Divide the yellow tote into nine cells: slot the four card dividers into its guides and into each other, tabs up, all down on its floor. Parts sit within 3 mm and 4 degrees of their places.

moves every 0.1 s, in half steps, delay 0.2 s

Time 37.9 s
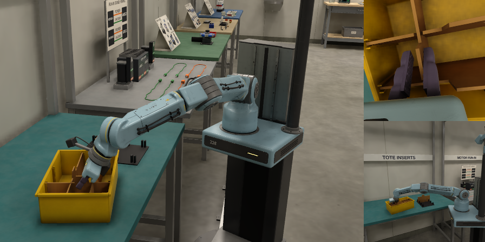C520 R429659538443582497493499600016e522599587

R502454510500502500500
R500430524500510500500
R499424545500522500500
R501454582500540500500
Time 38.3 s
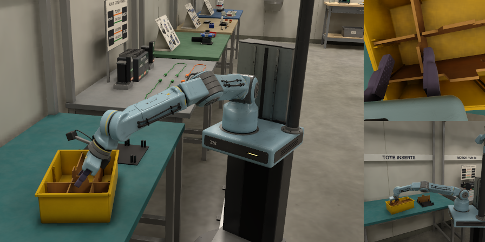C520 R429652539443582498495499600045e523596587

R504488612500554500500
R505502620500558500500
R503502622500560500500
R505502623501560501500e503490503
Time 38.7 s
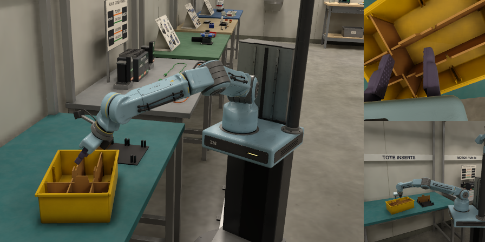C520 R429644559445582515527500596045e528587588

R505504623503560500500
R506502624503562500500
R506504624500562500500
R507504620500560500500
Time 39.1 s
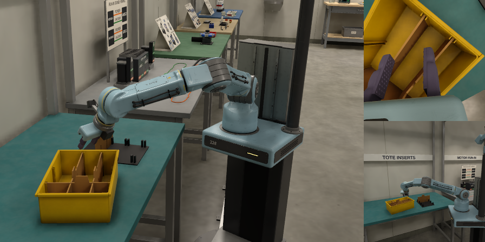C520 R430644586457582538566500575045e529584588

R507504620503560500500
R507504620503560500500
R507504617500558500500e452498527
R507502612500556500500e451496531
